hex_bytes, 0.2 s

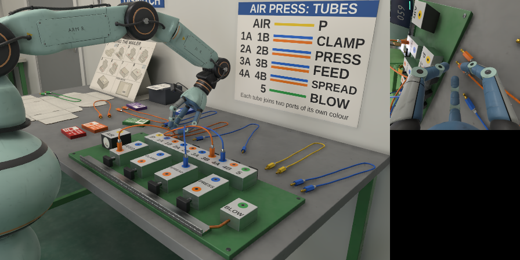R -64 373 1065, -55 72 -43, 56 70 45, 26, tips 0 -21 147, 18 11 147, -18 10 147. Base. Camera 406, 0 34 94, 100 0 0

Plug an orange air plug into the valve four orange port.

8027FA7DF800800800D07800800800800800800800800800800800800
